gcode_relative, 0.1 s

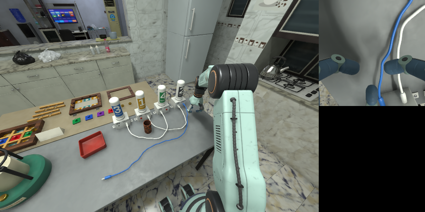R 462 -305 88, 1 0 -100, 74 67 0, 38, tips 0 -27 132, 24 13 133, -23 13 133. Base. Camera 49 174 678, 66 -31 -68, -42 -91 0

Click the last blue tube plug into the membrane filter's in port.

G91 G1 X-8.0 Y26.3 Z0.5 A0.1 B0.0 C5.5 S38.2
